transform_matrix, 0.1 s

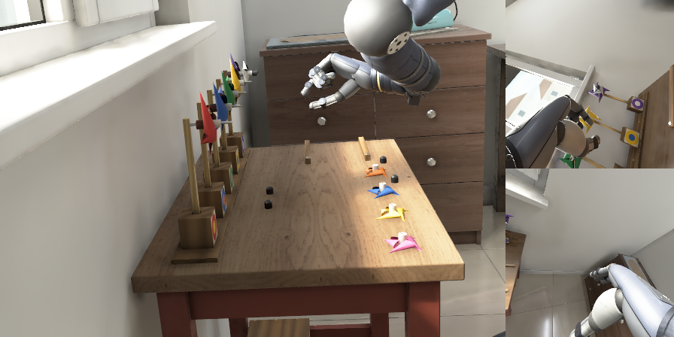R 545 -226 419, 0 0 -100, 100 0 0, 96, tips 15 -12 123, 21 106 124, 4 106 125, -13 107 122, -28 104 102. L 519 232 160, 68 53 -51, -71 30 -64, 11, tips 15 -28 125, 15 -65 125, 6 -44 74, -10 -40 66, -22 -39 59. Base. Camera -214 1243 393, 64 -71 -29, -76 -65 -8
right matrix: 0.001 1.000 -0.001 0.545 1.000 -0.001 0.000 -0.226 0.000 -0.001 -1.000 0.419; gripper: 0.096; thumb: 0.015 -0.012 0.123; index: 0.021 0.106 0.124; middle: 0.004 0.106 0.125; ring: -0.013 0.107 0.122; little: -0.028 0.104 0.102
left matrix: 0.182 -0.712 0.678 0.519 -0.795 0.299 0.527 0.232 -0.578 -0.635 -0.512 0.160; gripper: 0.011; thumb: 0.015 -0.028 0.125; index: 0.015 -0.065 0.125; middle: 0.006 -0.044 0.074; ring: -0.010 -0.040 0.066; little: -0.022 -0.039 0.059
base: 0.000 0.000 0.000

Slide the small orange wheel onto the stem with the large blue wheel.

right matrix: 0.001 1.000 0.000 0.545 1.000 -0.001 0.000 -0.226 0.000 0.000 -1.000 0.419
left matrix: 0.157 -0.782 0.604 0.499 -0.850 0.204 0.486 0.224 -0.503 -0.589 -0.632 0.148; little: -0.021 -0.039 0.059
